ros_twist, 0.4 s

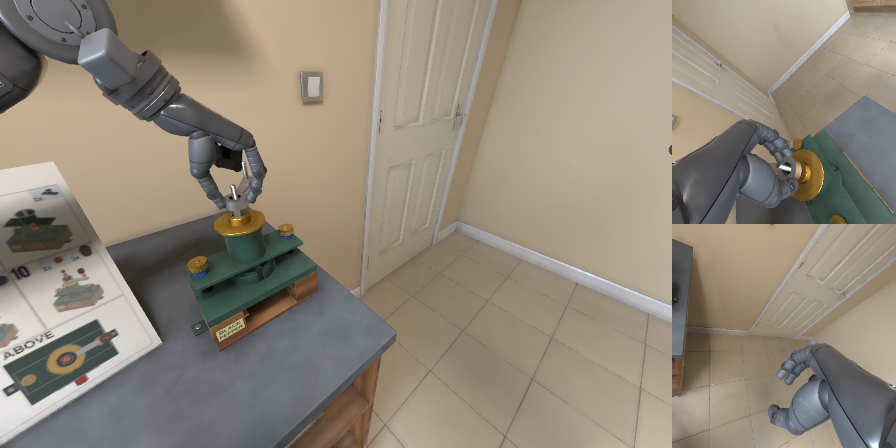R 403 -322 303, 0 0 -100, 100 1 0, 36, tips 15 21 124, 23 72 125, 6 72 126, -10 40 66, -21 39 60. L 547 147 214, 6 5 -100, -62 78 0, 25, tips 14 -27 125, 23 -66 125, 7 -66 125, -10 -43 56, -22 -42 51. Base. Head 0 17. Camera 216 -1 366, 85 0 -52, 0 -100 0

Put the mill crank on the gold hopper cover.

right_twist: {linear: {x: 0.000, y: 0.000, z: 0.000}, angular: {x: 0.00, y: 0.00, z: 0.00}}
right_gripper: {position: 0.035}
right_thumb: {thumb_x: 0.000, thumb_y: 0.000, thumb_z: 0.000}
right_index: {index_x: 0.000, index_y: 0.000, index_z: 0.000}
right_middle: {middle_x: 0.000, middle_y: 0.000, middle_z: 0.000}
right_ring: {ring_x: 0.000, ring_y: 0.000, ring_z: 0.000}
right_little: {little_x: 0.000, little_y: 0.000, little_z: 0.000}
left_twist: {linear: {x: -0.001, y: 0.000, z: -0.025}, angular: {x: 0.00, y: 0.00, z: 0.00}}
left_gripper: {position: 0.010}
left_thumb: {thumb_x: 0.003, thumb_y: -0.002, thumb_z: 0.000}
left_index: {index_x: 0.000, index_y: 0.000, index_z: 0.000}
left_middle: {middle_x: 0.000, middle_y: 0.000, middle_z: 0.000}
left_ring: {ring_x: 0.000, ring_y: 0.000, ring_z: 0.000}
left_little: {little_x: 0.000, little_y: 0.000, little_z: 0.000}
cmd_vel: {linear: {x: 0.000, y: 0.000}, angular: {z: 0.000}}
head: {pan: 0.00, tilt: 0.00}
